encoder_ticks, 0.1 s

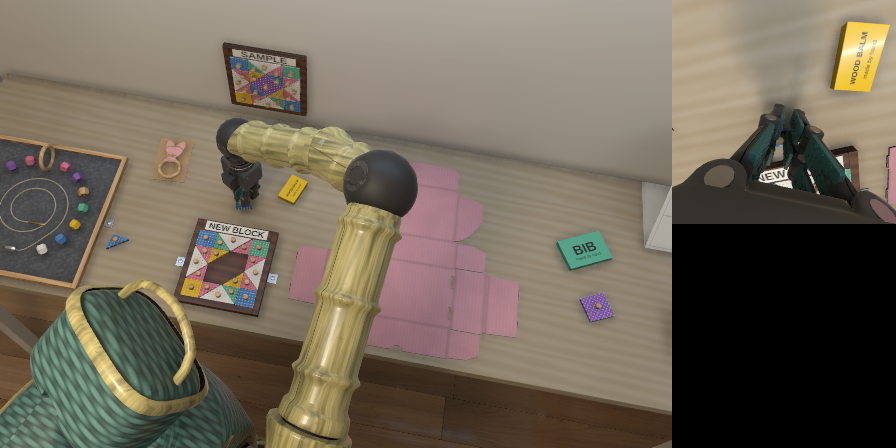R joints 115 -9 51 91 -58 -52 90, 648 261 840, 0 0 -100, -19 -98 0, 11. Torso joints 606. Base. Camera 22 -312 2251, 42 22 -88, 51 -86 3
3362,1951,2634,3079,1387,1460,3072,11,606,0,0,2048

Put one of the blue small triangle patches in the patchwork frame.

3403,1965,2651,3124,1401,1455,3103,7,607,0,0,2048
